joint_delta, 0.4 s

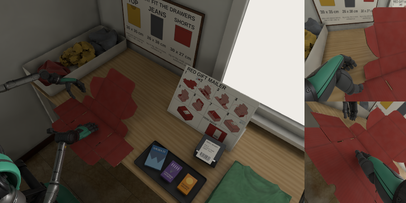R joints 8 13 -35 111 1 -70 19, 424 -19 770, 0 1 -100, 94 35 1, 30, tips 55 104 74, 27 144 96, 4 154 102, -17 145 97, -40 123 85. L joints 37 44 -35 77 77 -45 16, 598 227 827, -2 -58 -82, -100 0 3, 59, tips 15 -10 124, 21 -84 125, 4 -84 125, -13 -85 122, -28 -87 109. Torso joints 272. Base. Camera 171 -729 1854, 50 43 -76, 66 -75 1

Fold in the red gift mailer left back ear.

R507496501487512481495485t500500500i500501499m500486513r500500500l500500500 L500514475516485524494501t500500500i500500500m500500500r500500500l500500500 B500500500
